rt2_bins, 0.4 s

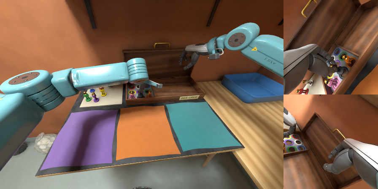R 643 -246 199, 26 15 -95, 83 48 30, 11, tips 15 28 124, 16 65 125, 7 44 74. L 593 -26 87, 14 6 -99, -98 18 -12, 7, tips 15 -36 124, 22 -58 125, 4 -60 125. Base. Head -3 43. Camera 185 -4 426, 73 -4 -68, -5 -100 0

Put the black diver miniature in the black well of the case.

0 128 128 128 128 128 128 226 128 128 128 128 128 128 128 128 128 128 130 127 118 143 128 255 128 128 128 128 128 128 128 128 128 128 128 128 128 128
